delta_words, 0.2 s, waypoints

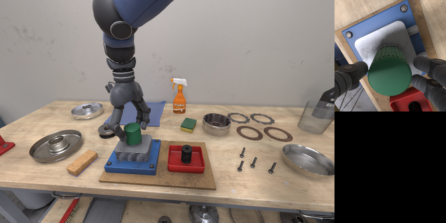R -125 285 399, 1 100 0, 53 0 85, 64, tips 0 -44 177, 15 42 178, -15 42 178. Camera 432, 0 47 88, 100 0 0

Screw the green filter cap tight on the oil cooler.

R near 1 ccw 14 close 5t500505500i500495500m500495500
